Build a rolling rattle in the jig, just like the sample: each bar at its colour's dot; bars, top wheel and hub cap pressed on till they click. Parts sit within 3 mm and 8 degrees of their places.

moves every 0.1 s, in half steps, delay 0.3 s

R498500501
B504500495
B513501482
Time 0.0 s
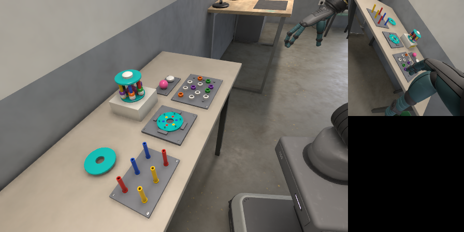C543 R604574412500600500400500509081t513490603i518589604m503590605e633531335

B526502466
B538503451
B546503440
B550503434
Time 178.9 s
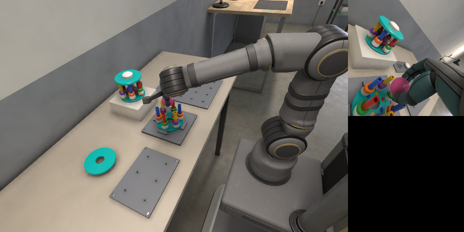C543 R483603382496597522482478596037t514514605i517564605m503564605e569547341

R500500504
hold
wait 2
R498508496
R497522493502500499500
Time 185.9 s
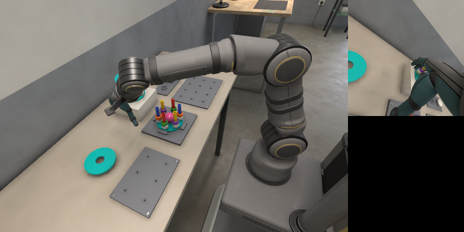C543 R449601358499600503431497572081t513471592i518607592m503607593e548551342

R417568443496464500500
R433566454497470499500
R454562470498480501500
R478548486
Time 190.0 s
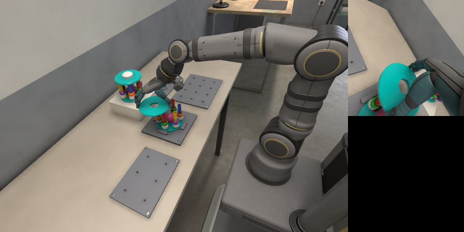C543 R474604376500600500400500505081t513482599i518595601m503596602e569547341

hold
R502502504499500498500
hold
hold
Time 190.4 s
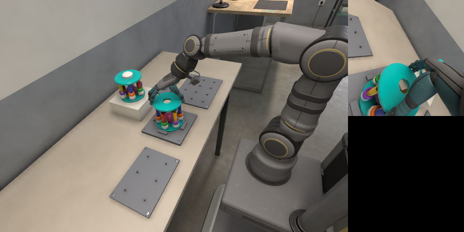C543 R483607383500600500400500499081t513482599i518595601m503596602e571547340

R500502500501502502500
R501506497503504503500
R501508497
R499508498
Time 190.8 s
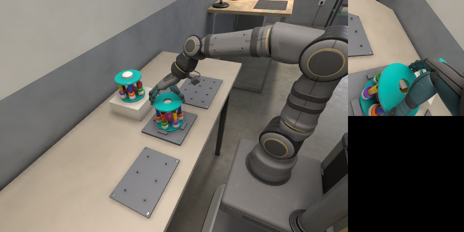C543 R483607383500600500400500499081t513482599i518595601m503596602e571547340

R498508501
R500508500
R500512500
R501512502
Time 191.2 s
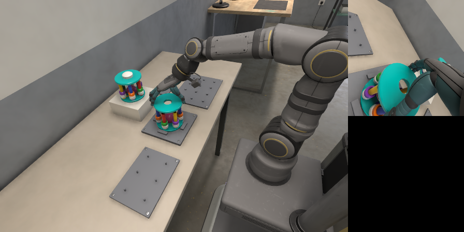C543 R484608383499600502400499501081t513482599i518595601m503596602e572547339

R499510503
hold
hold
Ri499492503m501493502
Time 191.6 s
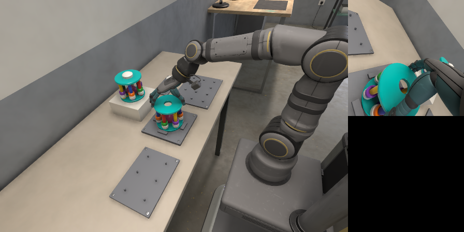C543 R484610382499600501400499501081t513482599i518596601m503596602e572547339

hold
hold
R500500500
R500502500t499517505i499486505m500490502
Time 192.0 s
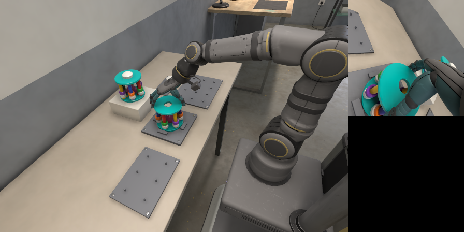C543 R484611383499600502400499501081t513482599i518596600m503596602e571547339

R500504500t500529506i499477505m500485502
Rt500531506
R501508502t500534506i499474506m501482503
R501512502t500535506
R501518502
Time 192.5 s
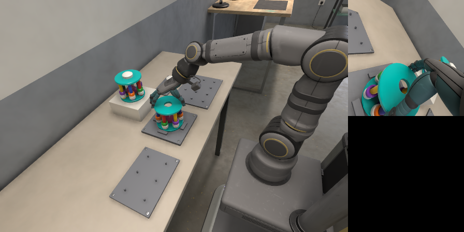C543 R484611382499600502400499501081t513482599i518595601m503595602e571547339

R501522502
R501522502
Rt501536505i499472505m501484502
hold
hold
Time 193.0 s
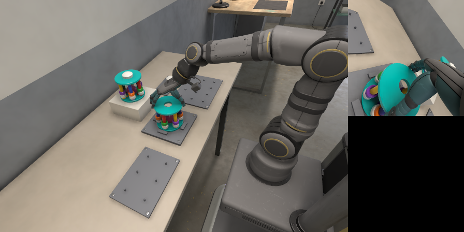C543 R483611382498600502400498501081t513482599i518595601m503594603e571547339

hold
R499510503
R499504503t500526505i499479505m500487502
R498502501t500509503i500493503m500496501
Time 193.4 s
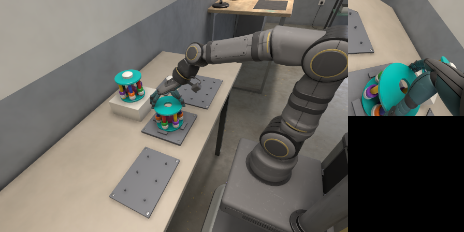C543 R484611382498600502400498501081t514483600i519595601m503595603e571547339

Rt500499500i500501500m500501500
Rt500499499i500501499m500501499
Rt499498499i500501499m500501499
Rt498499498i500501498m500502498
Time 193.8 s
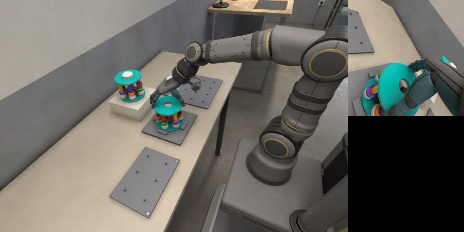C543 R484611383499600502400499501081t514483600i519596601m503596602e571547339

R501502502t500496497i500505496m500505496
Rt501493494i499506495m500506495
Rt498495495i499505497
Rt499498498i499502499
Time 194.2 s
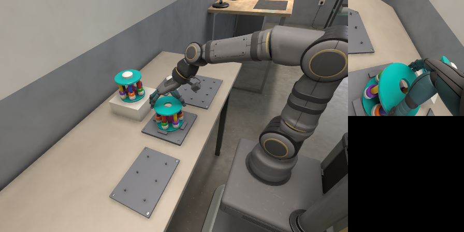C543 R484612382499600502400499501081t513480598i519598599m503598601e571547339

R498496501
R499474503498502501500t501501501
R498454510498506501500i500496502m500497502
R498450540500514500500t500505504i500491506m500492506
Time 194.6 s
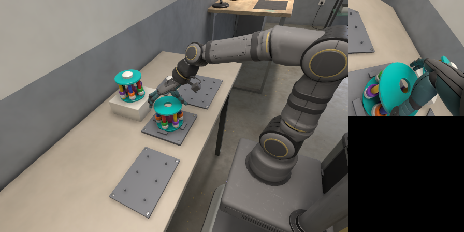C543 R484612383499600502400499501081t512474594i518604595m503604596e571547339

R499464575500524500500t500511507i500488508m500488508
R499484606500530500500i500489507m500488507
R499500623500532500500t500508504i500487505m500487504
R499512630500532500500t500505503i500486503m500487502
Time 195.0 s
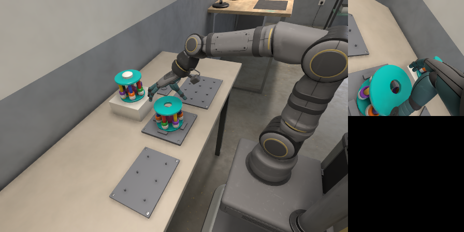C543 R483605386499600501400499506081t513477596i518598599m503599600e572547339

R498518632500532500500t500506502i500489501m500489500
R499522630500532500500t500510503i500490500m500488500
R499524630500530500500t500511502i500496500m500495500
R499526630500530500500t500511501i500495500m500495500
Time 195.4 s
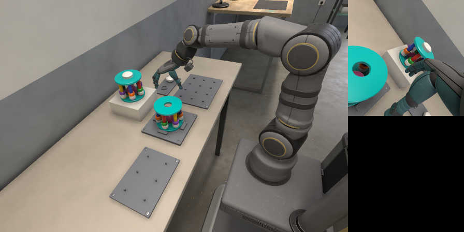C543 R483605406499600501403499524081t513487602i518582606m503583605e565548346

R499528630500532500500t500510500i500499500m501500500
R497528629502532499500t500508501i500493500m500496500
R499528628502532499500t500501500i500498500m500498500
R498530626500530500500t500502500m500499500
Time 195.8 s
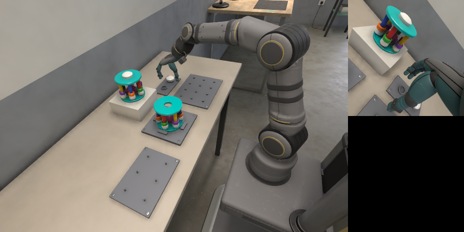C543 R483609428500600500409500541063t513500605i518575605m503575605e557551358

R498532617500528500500t501516499i500492500m500495500
R498540589503522501500t500500499i500501500m500499500
R499544555503514501500t500504500i500498500m500498500
R501534526t499494500i500505500m500502500
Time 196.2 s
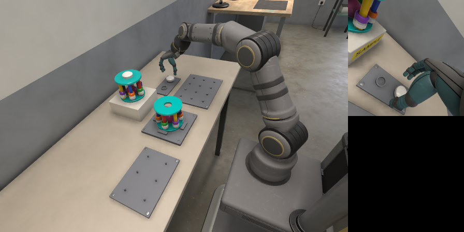C543 R482614450501600499418501557055t513505605i518572605m503573605e548558371

hold
hold
hold
hold
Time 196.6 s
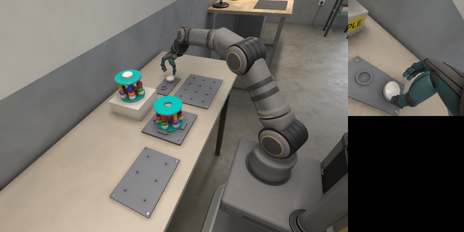C543 R482620460500600500423500564050t513508605i518571606m503572605e544565378

hold
hold
hold
R499498498
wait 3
R500520500
R500540500t500502500i500498500m500498500
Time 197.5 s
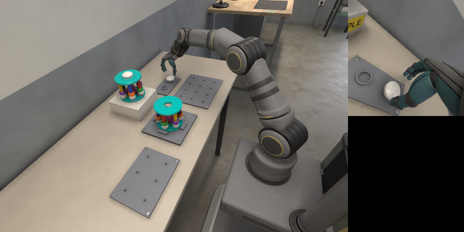C543 R482620460500600500423500564053t512507605i518572606m503573605e544565378

R500550500t500503500i500499500m500499500
R500544500t500507500i500496500m500498500
R500530500t500504500m500496500
R500516500t500508500i500491500m500490500
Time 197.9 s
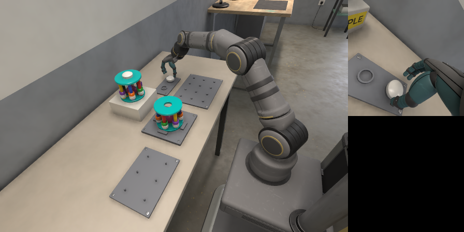C543 R482624460500600500423500564052t513507605i518572606m503572605e544565378

R500506500t500504500i500493500m500489500
Rt500504500m500495500
Rt500500499i500499500m500500499
Rt500505499i500497499m500500499
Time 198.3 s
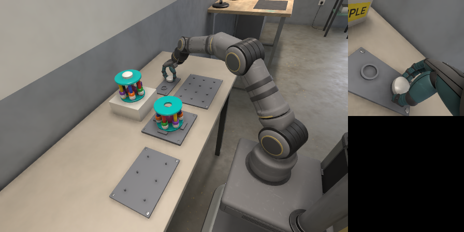C543 R482629460500600500423500564039t513514605i518566606m503565605e543566379

Rt501509499i500495499m500498499
hold
R500486500t500506500i500497500
R499460498
R500434480t500505499
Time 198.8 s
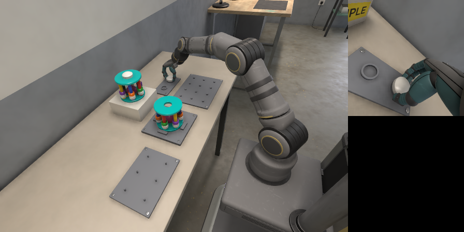C543 R482629460500600500423500564036t513515604i518563605m503564605e543566379

R499416454i500496499
R500408428
R501408410
R500410399t500506499
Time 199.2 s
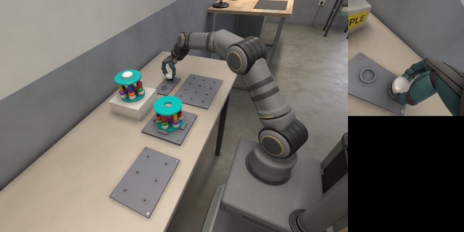C543 R482622458500600500423500564036t513515605i518563606m503564605e544565378

R501412394t501507499i500496500m500497500
R501410394t501508499i500495500
R501412394
R501412394t500509499i499494499m500496499
